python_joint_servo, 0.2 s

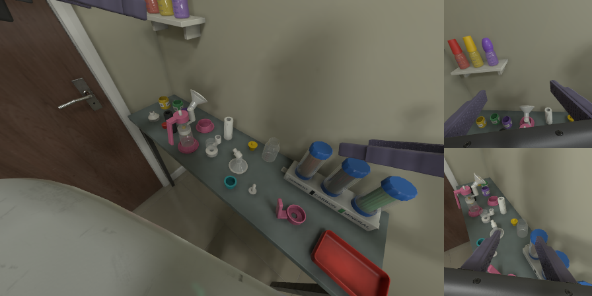R joints 43 46 -9 140 -102 92 31, 417 -137 299, 56 57 -60, 62 -77 -16, 71. L joints 32 78 40 141 -95 93 39, 379 344 484, 96 -5 -29, -7 -100 -6, 128. Torso joints 391. Base. Camera 142 31 507, 61 27 -75, 40 -92 0
right.servo_j([0.755, 0.808, -0.149, 2.451, -1.780, 1.598, 0.539])
right.gripper.move(0.071)
left.servo_j([0.551, 1.367, 0.695, 2.464, -1.663, 1.630, 0.679])
left.gripper.move(0.128)
torso.move(0.391)
base.move(0.000, 0.000, 0.000)

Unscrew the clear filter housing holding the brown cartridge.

right.servo_j([1.024, 0.778, -0.435, 2.431, -1.898, 1.747, 0.884])
left.servo_j([0.552, 1.367, 0.695, 2.461, -1.661, 1.630, 0.677])
